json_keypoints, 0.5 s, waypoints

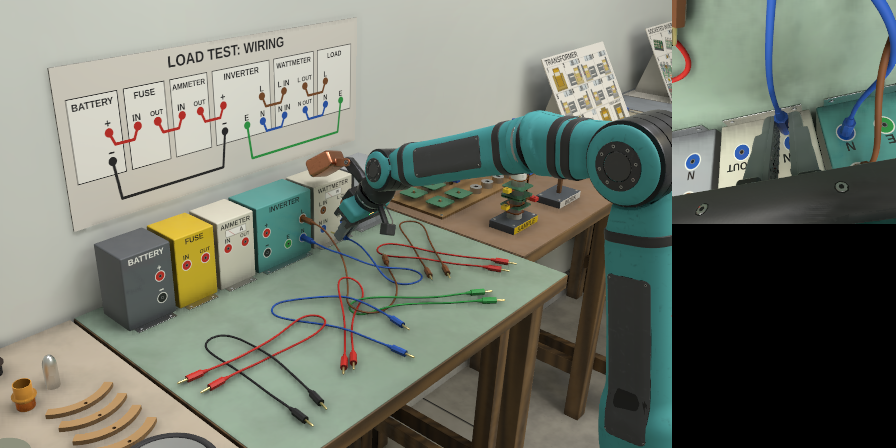R 740 -316 51, 55 -17 -82, 29 96 0, 11. Camera 106 1005 742, 40 -82 -42, -90 -44 0
{"arm": {"points": [673.5, -296.0, 148.9, 735.1, -330.8, 50.8, 744.2, -301.5, 50.8]}}

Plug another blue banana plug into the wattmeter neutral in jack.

{"arm": {"points": [682.8, -298.2, 148.9, 745.9, -327.9, 50.7, 751.8, -308.8, 50.7]}}
